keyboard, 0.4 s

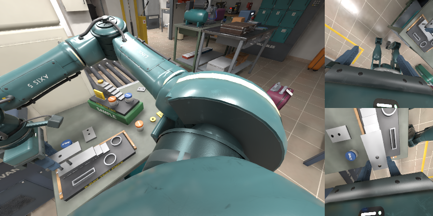R -334 363 156, 5 100 0, 64 -3 -77, 43. L -325 175 -124, 0 100 0, 42 0 91, 110. Base. Head -65 43. Camera 471, 0 69 73, 100 0 0

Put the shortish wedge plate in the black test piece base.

R> d1 f4 x10
